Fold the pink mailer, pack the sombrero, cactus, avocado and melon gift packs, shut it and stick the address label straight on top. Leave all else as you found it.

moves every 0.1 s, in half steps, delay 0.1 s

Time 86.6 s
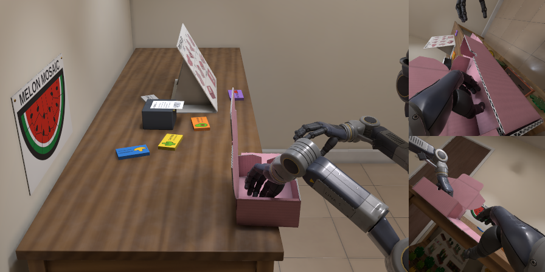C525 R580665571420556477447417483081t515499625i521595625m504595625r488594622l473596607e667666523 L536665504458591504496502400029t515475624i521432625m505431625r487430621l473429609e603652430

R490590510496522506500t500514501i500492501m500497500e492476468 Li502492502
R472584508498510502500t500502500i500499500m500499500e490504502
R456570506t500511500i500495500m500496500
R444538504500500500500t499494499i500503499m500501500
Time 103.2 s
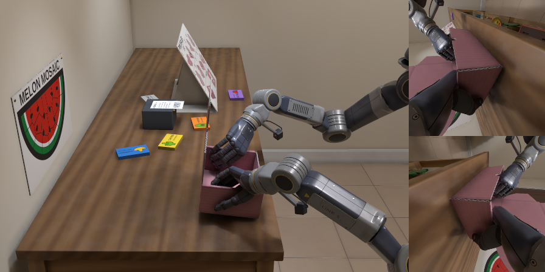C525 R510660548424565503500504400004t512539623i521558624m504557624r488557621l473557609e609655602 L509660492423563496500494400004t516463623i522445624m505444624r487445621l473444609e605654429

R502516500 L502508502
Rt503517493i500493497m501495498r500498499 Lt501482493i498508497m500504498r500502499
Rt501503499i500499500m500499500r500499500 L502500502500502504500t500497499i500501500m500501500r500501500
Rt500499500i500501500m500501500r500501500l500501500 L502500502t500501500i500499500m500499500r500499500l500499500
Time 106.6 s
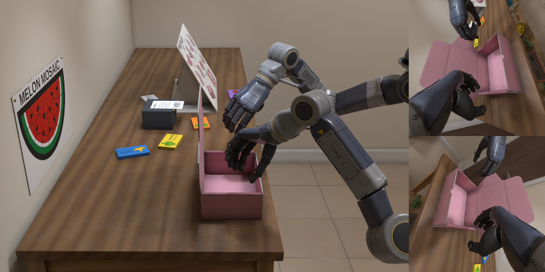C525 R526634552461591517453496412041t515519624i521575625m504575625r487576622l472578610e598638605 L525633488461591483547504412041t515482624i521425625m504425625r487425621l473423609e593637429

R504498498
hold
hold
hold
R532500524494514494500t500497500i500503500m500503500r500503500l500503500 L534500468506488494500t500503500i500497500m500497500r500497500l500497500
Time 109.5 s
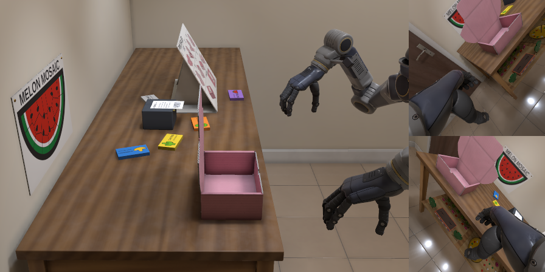C525 R576635590497600499406497466076t515501624i521592626m503592625r487593622l472594607e643641634 L575635440497600501594504465076t514498624i521408625m504408625r487408621l473406608e642641397

B512476500
B515468500
R498502504 B518460500
B521454500
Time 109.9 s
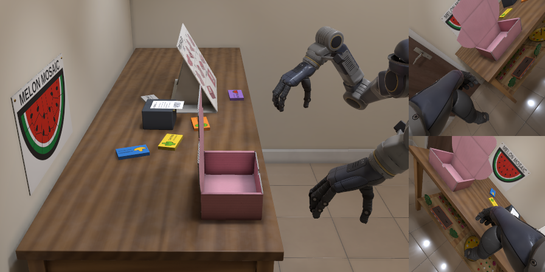C525 R569635604497600499406497466076t515501624i521592626m503592625r487593622l472594607e637641647 L569635454497600501594503465076t514498624i521408625m504408625r487408621l473406608e635641411

B524449499
B526445499
B527442500
B528440500
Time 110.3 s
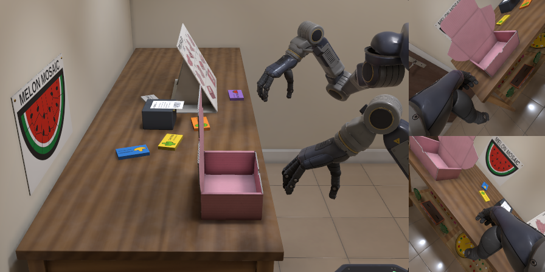C525 R558635628497600499406497466076t515501624i521592626m503592625r487593622l472594607e625641671 L557635478497600501594503465076t514498624i521408625m504408625r487408621l473406608e624641435

B528438499
B528438499
B528440500
B527443500
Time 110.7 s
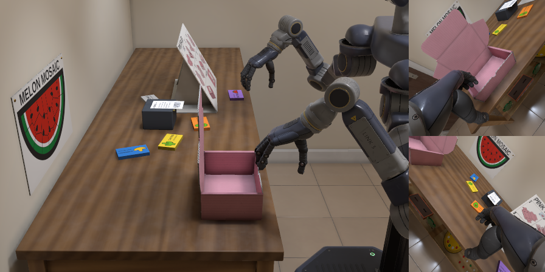C525 R546635656497600499406497466076t515501624i521592626m503592625r487593622l472594607e613641699 L545635506497600501594503465076t514498624i521408625m504408625r487408621l473406608e612641462

B525446500
B523450500
B520456500
B517463499
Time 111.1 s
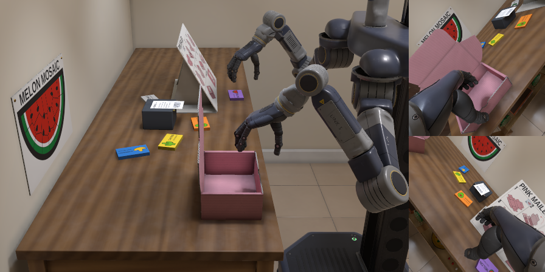C525 R536636679497600499406497466076t515501624i521592626m503592625r487593622l472594607e603641721 L535635528497600501594503465076t514498624i521408625m504408625r487408621l473406608e602641484

B514470499
B511477500
B507486501
B503494500
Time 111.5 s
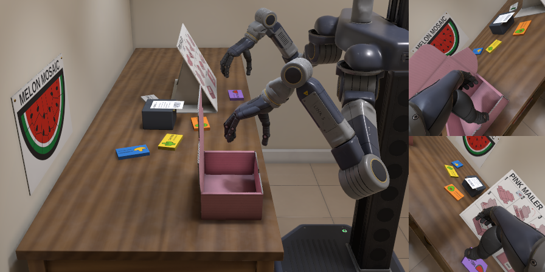C525 R531636689497600499406497466076t515501624i521592626m503592625r487593622l472594607e598641731 L530635539497600501594503465076t514498624i521408625m504408625r487408621l473406608e597641495

hold
hold
hold
hold
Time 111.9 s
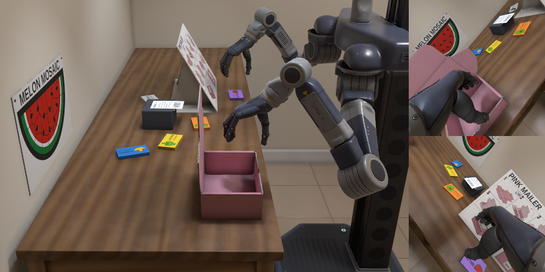C525 R531635689497600499406497466076t515501624i521592626m503592625r487593622l472594607e599641732 L530635539497600501594503465076t514498624i521408625m504408625r487408621l473406608e597641495

R500520536502510500500 L484506550498492500500
R503538570504522502500 L469514596498486500500
R503544584506526502500 L463516616498484500500
R503542582506526502500e550530482 L463514616498484502500
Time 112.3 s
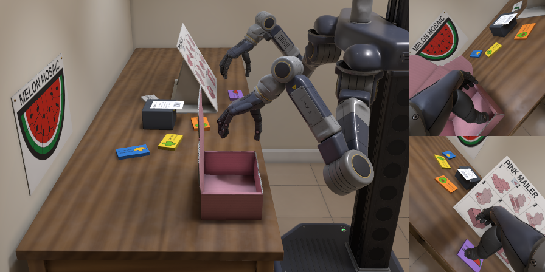C525 R531642701497600502402497479076t515501624i521592626m504592625r487593622l472594607e606647729 L524638555497600499596502473076t514498624i521408625m504408625r487408621l473406608e582637497

R503544578506526502500e546528480 L463514614498484502500
R505540574508524502500 L463516612498484502500
R504524546506516500500 L463516612498482500500e389462579
R502506514502506500500 L463514612498484500500e399464591
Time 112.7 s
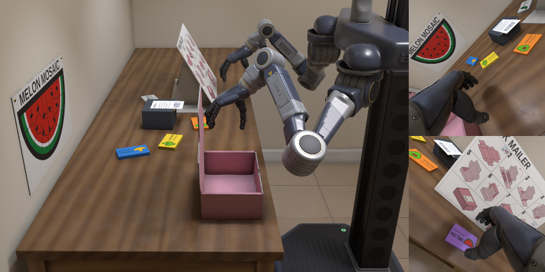C525 R531650716497600507400497495076t515501624i521592626m504592625r487593622l472594607e614652725 L515642581498600497599502486076t514498624i521408625m504408625r487408621l473406608e556629511

L463514612498484502500e413472599
L465516612500484502500e427476609
L465516612500484502500e441482610
L465516612498484502500e453484614
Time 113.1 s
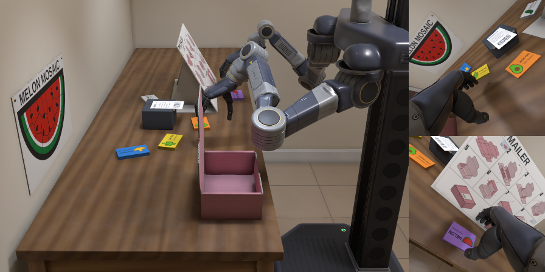C525 R531650716497600507400497496076t515501624i521592626m504592625r487593622l472594607e614652725 L507645606498600495600502498076t514498624i521408625m504408625r487408621l473406608e540623534

L463516610498484502500e465484616
L463516610498484500500e477484620
L463516610500484500500e487480622
L465514602500484502500
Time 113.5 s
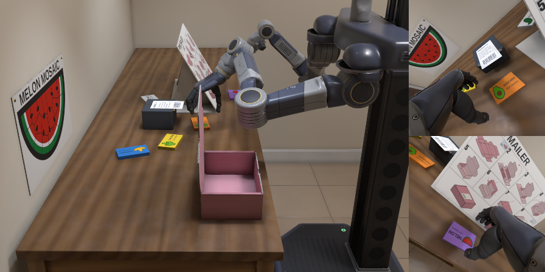C525 R531650716497600507400497496076t515501624i521592626m504592625r487593622l472594607e614652725 L498649631499600493599502511076t514498624i521408625m504408625r487408621l473406608e534618562

L480508562
R502498498
L500500496
hold
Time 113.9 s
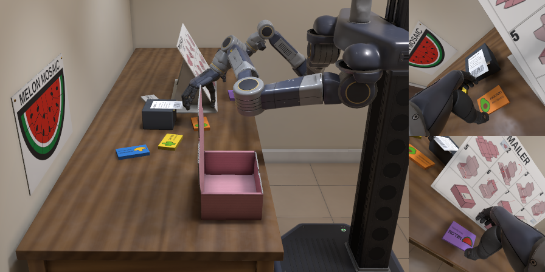C525 R531650716497600507400497496076t515501624i521592626m504592625r487593622l472594607e614652725 L495650639498600492599503515076t515499624i521408625m504408625r487408621l473406608e534617571

L502500498500500500500
L502498500
R500498498
hold
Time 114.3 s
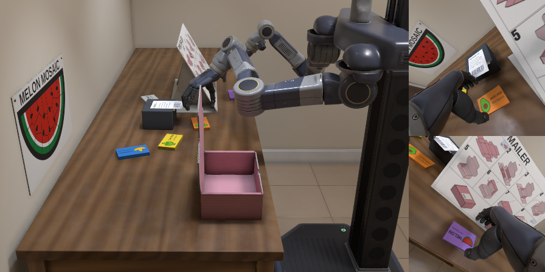C525 R531650716497600507400497496076t515501624i521592626m504592625r487593622l472594607e614652725 L495650639498600492599503515076t515499624i521408625m504408625r487408621l473406608e534617571

R500498498
hold
hold
R504530498 L502530500
R506560498500498500500t500502500r500499500l500499500 L504560502t500499500m500501500
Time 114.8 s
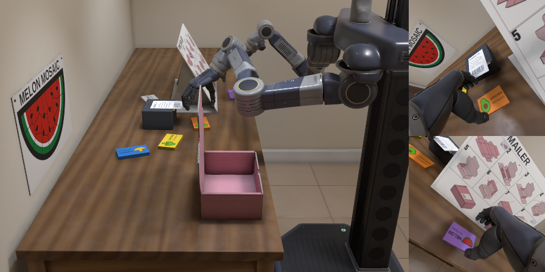C525 R531653716497600507400497496076t515501624i521592626m504592625r487593622l472594607e615654723 L495653639498600492599503515076t515499624i521408625m504408625r487408621l473406608e534619571

R504558500t500501500i500499500m500499500 L504560502
R504544500t500501500i500501500m501500500r500498500l500499501 L502544500i500501500r500501500l500501500
R502536498t500506500i500498500m501498500 L502536498t500499500m501501500e504516496
R500530498t500501500m500498500e498532462 L500532496e502510496
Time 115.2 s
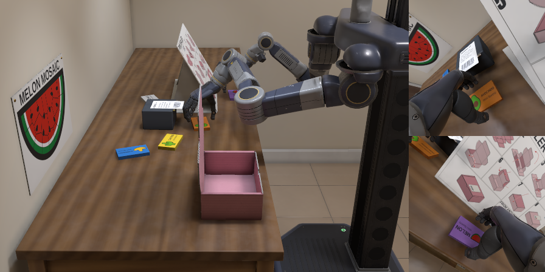C525 R532664716497600506400497495074t515503624i521592626m504592625r487591622l472593608e619662715 L496664640498600492599503515074t515498624i521409625m504409625r487408621l473408608e536625570

R502516498t500506500i500497500e492524472 L500518498l500501501
Rt500498500i500499500 Ll500502501
R502502500
Rt501500500i500498500m500497500r500497500l500499500 Lt501496500i500503500m500503500r500503500
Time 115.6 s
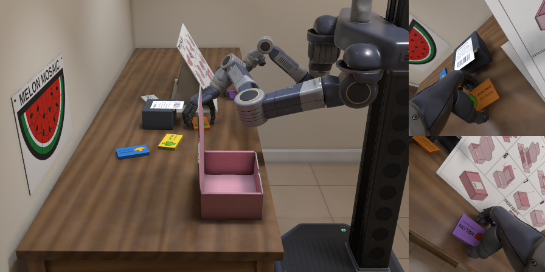C525 R532666716497600507400497495069t515506624i521590626m504590625r487591622l473591609e618665712 L495666639498600492599503515073t514497624i521409625m504410625r487408621l473409609e536625570

Rt501505500m500499500 Lt501494500m500501500
Rt501511500i500496500m500498500 Lt501488500i499507500m500503500
Rt501500500i500499500 Lt501481500i499510501m500505500
Rt500502500i500498500m500497500r500497500l499501499 Lt500498500i500502500m500504500r500503500l500503501
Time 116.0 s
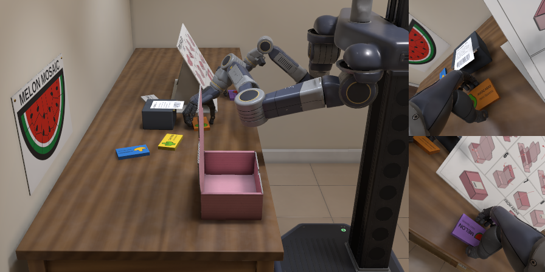C525 R532666716497600507400498495064t515508624i521587626m504588625r487588622l473586610e617665712 L496666640498600492599503515059t515489624i521416625m504413625r487411621l473409609e536625570

Rt500505500i500498500m500498500
Rt501512500i500495500m500497500 Lt500506500
Rt501516500i500494500m500497500r500497500l499500499 Lt500498500i500501500r500504500l500503500
Rt501520499i500492500m500496500l499501499 Lt501491500i500505500m500502500
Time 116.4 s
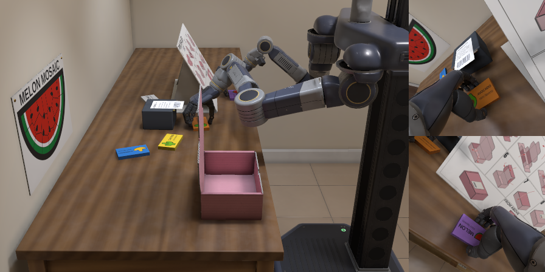C525 R532666716497600507400498495057t515512624i521583626m504585625r487585622l473584611e617665712 L495666639498600492599503515060t515490624i521415625m504415625r487415621l473413610e536625570

Rt501514499m500496500r500494500l499498498 Lt501484499i500508500m500504500
Rt501509499i500495500r500494500l499498498 Lt501482498i500508500m500505500r500505500l499503500
Rt501514498i500491499m500495499r500498499 Li500508500l499504500
Rt501517498i500490499r500498499 Lt501483497i499510499m500506499r500502500l500505500
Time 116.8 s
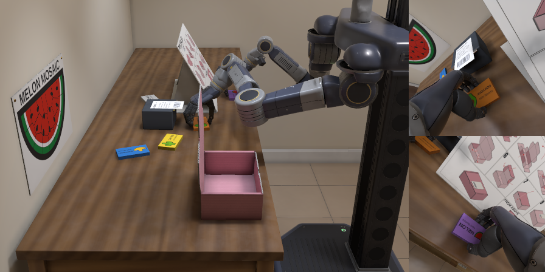C525 R532666716497600507400498495054t515513624i521582626m504582625r487582622l472580609e617665712 L496666640498600492599503515053t515485624i521418626m504417625r487418621l472417610e536625570

Rt501519497i500490499m500495499l500499500 Lt501483497r500502500
Ll500502500
Rl500498500
Rl500499500
R500484498 L500482498
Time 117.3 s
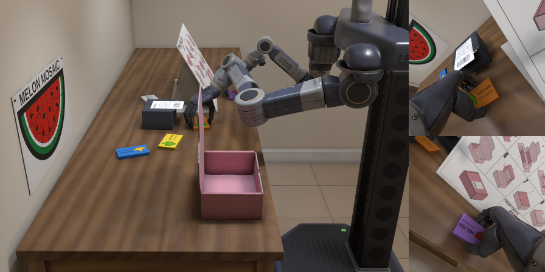C525 R532666716497600507400498495053t515514624i521581625m504582625r487582621l472578609e617665712 L496666640498600492599503515053t515485624i521418625m504417625r487418622l472421609e536625570

R500450498 L500448498
R502422498 L502420500
R504412498 L504414498e492454508
R502414498 L504414498e494452506
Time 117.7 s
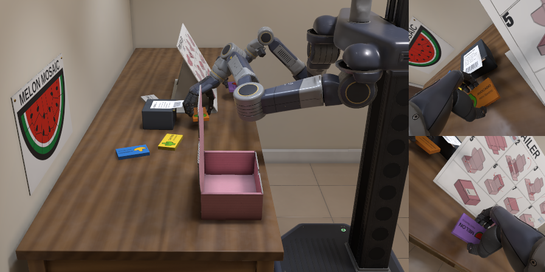C525 R532652717497600507400497495052t515514624i521581625m504582625r487582621l472578609e613656722 L495652640498600492599503515053t515485624i521418625m504417625r487418622l472421609e534618571

R502416498 L502416498e496454508
R502434498 L502436498
R502468498 L502470498
hold
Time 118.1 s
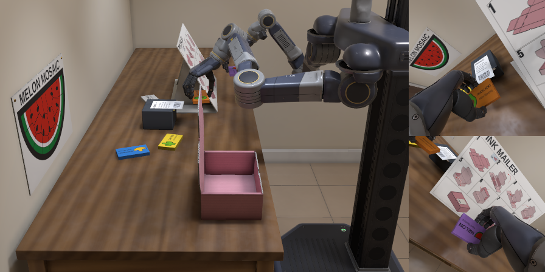C525 R532639716497600507400497495052t515514624i521581625m504582625r487582621l472578609e607646729 L495639640498600492599503515053t515485624i521418625m504417625r487418622l472421609e534611573

hold
L502498498
hold
L500498498
L500500496
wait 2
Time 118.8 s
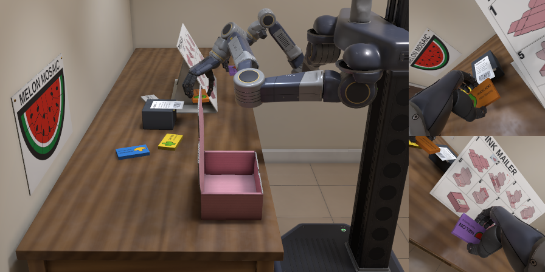C525 R532639716497600507400497495052t515514624i521581625m504582625r487582621l472578609e608647729 L495639639498600492599503515053t515485624i521418625m504417625r487418622l472421609e534611572

L502498498t499483498i501510499r501502500
hold
L510498472500504500500
L525496426500510500500
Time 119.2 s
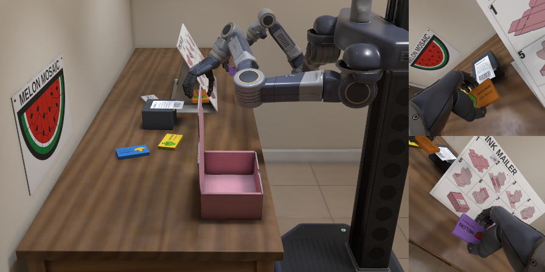C525 R532639717497600507400497495052t515514624i521581625m504582625r487582621l472578609e608647729 L495639639498600492599503514053t514485624i522418625m505417625r488418622l472421609e534612570

L535494392502514500500e499516384
L539494384502516500500e507482364
L541494386500518500500t502482497i499509499e521448356
L543496386498516498500e535458360
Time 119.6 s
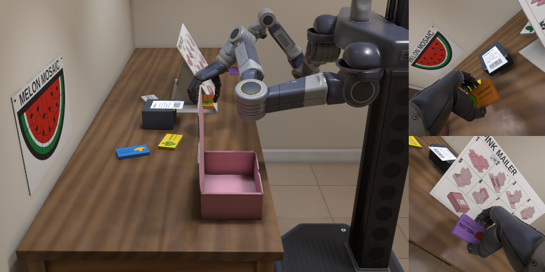C525 R532639716497600507400497495052t515514624i521581625m504582625r487582621l472578609e608647729 L503638616496600493600504503053t514485624i522419625m505417625r488418622l472421609e535609541

L543496386498516498500e551490370
L541498386500516498500e563518380
Re502494504 L539494384500516498500e579526383
L541496384500516498500e593534391
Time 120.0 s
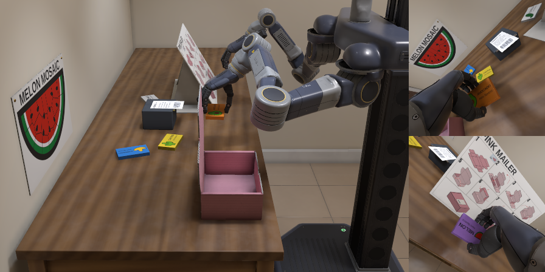C525 R532639716497600506400497495052t515514624i521581625m504582625r487582621l472578609e608646730 L511637592496600493600504491053t514485624i521418625m504417625r488419622l472421609e549610514

L541494386500516500500e609534399
L539496388500518500500
L539496388500516498500
L539496386500516498500
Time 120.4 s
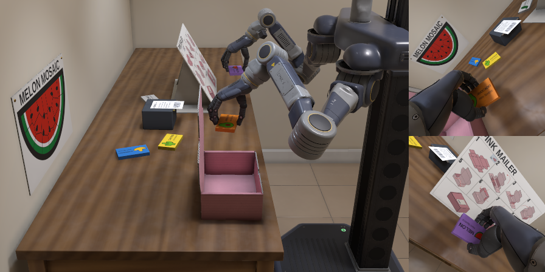C525 R532639716497600507400497495052t515514624i521581625m504582625r487582621l472578609e608646729 L520636567495600494597504478053t514485624i521418625m504417625r488419622l472421609e576620494

L539496386498516500500e634548465
Ri499490499r501498500 L539496388498516500500
L531496412500512500500
L516498458500506500500
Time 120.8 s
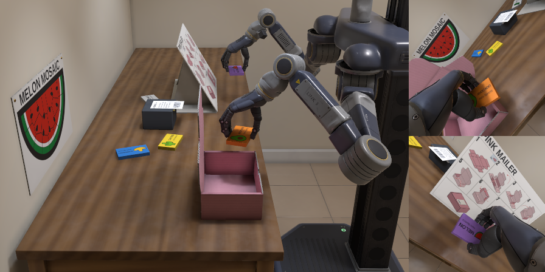C525 R532639716497600507400497495052t515514624i521581625m504582625r488582621l472578609e608646730 L528635542494600495594504467053t514485624i521418625m504417625r488419622l472421609e602631490

hold
hold
hold
hold
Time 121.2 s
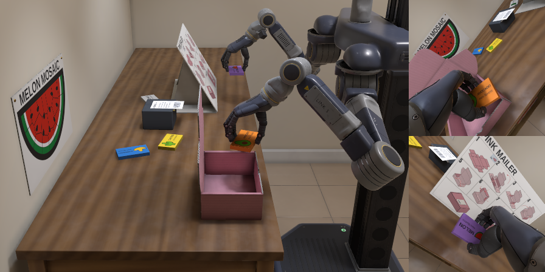C525 R532639716497600507400497495052t515514624i521581625m504582625r488582621l472578609e608646730 L529635540494600495594503465053t514485624i521418625m504417625r488419622l472421609e603631490

hold
hold
L502500502
hold
hold
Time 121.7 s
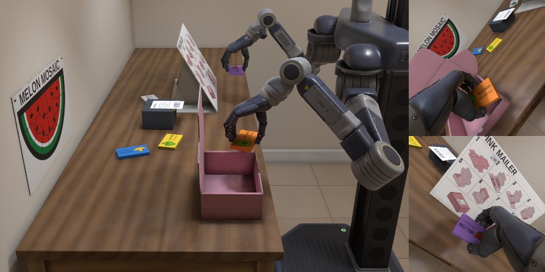C525 R532639716497600507400497495052t515514624i521581625m504582625r488582621l472578609e608646730 L529636540494600495594503465053t514485624i521418625m504417625r488419622l472421609e602631490

hold
B498504505
B494514518
B488527536
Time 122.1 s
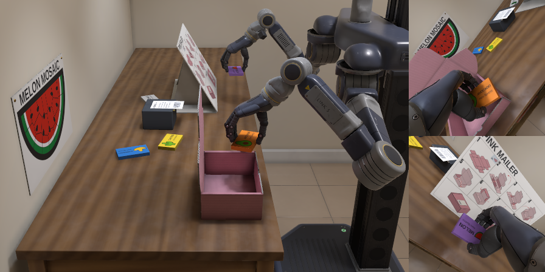C525 R530640713497600506400497492052t515514624i521581625m504582625r488582621l472578609e607646726 L532635536495600494595503467053t514485624i521418625m504417625r488419622l472421609e606631487

B482537550
L507500488502500500500 B479542557
B479541556
L501498504 B483535547
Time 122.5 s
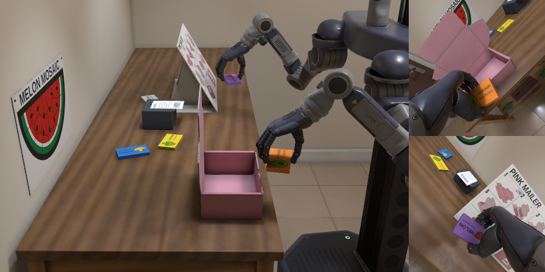C525 R525638676495600506403497476052t515514624i521581625m504582625r488582621l472578609e597646704 L556636502496600494599503483053t515485624i521418625m504417625r488419622l472421609e636631468

B489523532
B496510515
Lt502483497r499502500 B506506513
L496498507 B518513526
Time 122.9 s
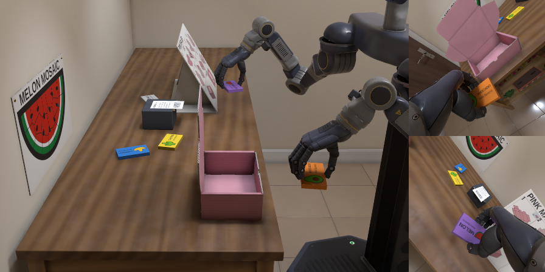C525 R523639663495600505405497469052t515514624i521581625m504582625r488581621l472578609e593646695 L566635492496600493599503490053t515485624i521418625m504417625r488419622l472421609e648631461

B529524544
B536531555
Rm501495499r499499500 B537533557
B533529551
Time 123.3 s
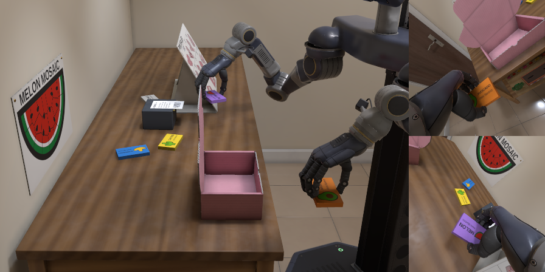C525 R501639626494600505411497455052t515514624i521581625m504582625r488582621l472578609e566646670 L570636464498600493600503506053t516485624i521418625m504417625r487419622l472421609e657631449

B525521539
Lt500483497 B513511521
hold
hold
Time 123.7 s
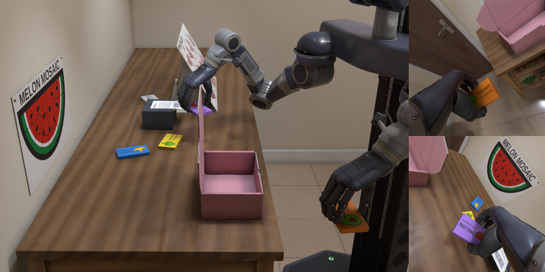C525 R494639609494600505414497449052t515514624i521581625m504582625r487582621l472578609e555646657 L574636451498600493599503513053t515485624i521418625m504417625r487419622l472421609e662631442

hold
hold
hold
Lt499483497
